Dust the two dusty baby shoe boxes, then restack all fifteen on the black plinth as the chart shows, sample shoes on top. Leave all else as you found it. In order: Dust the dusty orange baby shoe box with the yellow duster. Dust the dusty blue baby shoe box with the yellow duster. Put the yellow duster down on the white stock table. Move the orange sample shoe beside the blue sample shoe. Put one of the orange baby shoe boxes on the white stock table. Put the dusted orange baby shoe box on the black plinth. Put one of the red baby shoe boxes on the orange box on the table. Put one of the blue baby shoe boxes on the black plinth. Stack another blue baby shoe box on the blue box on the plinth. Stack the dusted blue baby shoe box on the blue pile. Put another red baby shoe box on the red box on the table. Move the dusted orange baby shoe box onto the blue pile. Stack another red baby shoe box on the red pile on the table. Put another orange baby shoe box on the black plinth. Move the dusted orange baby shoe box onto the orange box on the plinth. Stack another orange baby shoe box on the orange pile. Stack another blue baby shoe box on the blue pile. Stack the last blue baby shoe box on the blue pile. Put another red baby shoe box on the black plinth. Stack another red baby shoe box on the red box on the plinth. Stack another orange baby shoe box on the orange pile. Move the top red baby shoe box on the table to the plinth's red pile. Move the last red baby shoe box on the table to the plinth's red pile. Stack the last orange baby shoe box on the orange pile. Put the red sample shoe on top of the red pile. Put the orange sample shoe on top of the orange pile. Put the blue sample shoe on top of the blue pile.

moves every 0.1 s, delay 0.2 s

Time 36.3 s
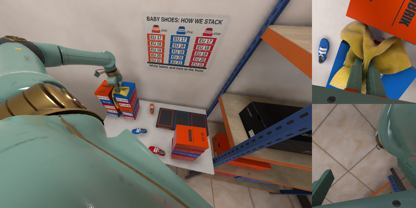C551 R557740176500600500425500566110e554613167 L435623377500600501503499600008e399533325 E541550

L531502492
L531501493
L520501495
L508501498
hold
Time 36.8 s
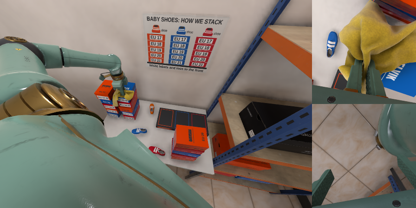C551 R557739176500600500425500566110e554613167 L447623372500600501503499600008e399538326 E541550

hold
hold
hold
hold
L500489500
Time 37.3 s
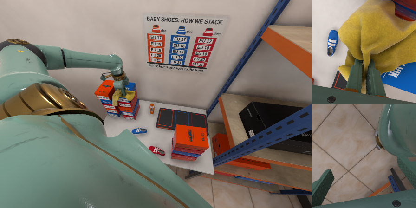C551 R557739176500600500425500566110e554613167 L447623372500600501503499600008e400539326 E541550

L500475500
L500459500
L501449498
L503448491
L504456480
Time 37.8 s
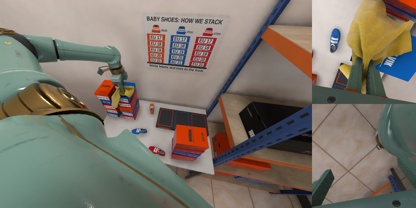C551 R557739176500600500425500566110e554613167 L447605371500600501503499600008e398528323 E541550

L504479465
L503503454
L497524454
L490537462
L486546474
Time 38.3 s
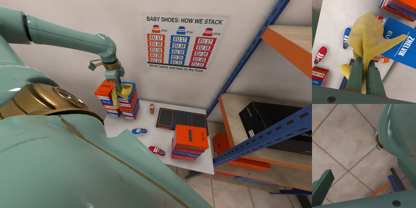C551 R557740176500600500425500566110e554613168 L448601353500600501503499600008e396513316 E541550

L485550484
L485553489499500500500
L483553492
L481552494
L480551496
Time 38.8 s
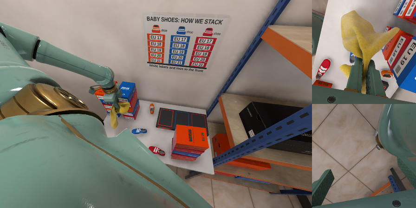C551 R557739176500600500425500566110e554613167 L440628344500600500503500600008e396522319 E541550

L478551498
L477551500
L477550501
L479551501
L484553501
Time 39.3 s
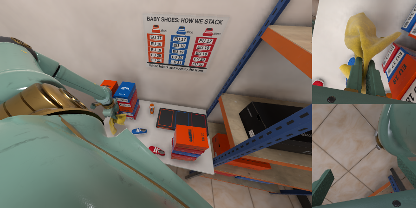C551 R557739176500600500425500566110e554613167 L429656343500600499503501600008e397540323 E541550

L491554501
L497553502
L499550501
L500540501e515536497
L500527501
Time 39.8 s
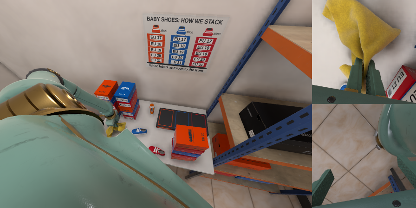C551 R557739176500600500425500566110e554613167 L424687343500600499503501600008e403564322 E541550

L501513502
hold
hold
hold
hold
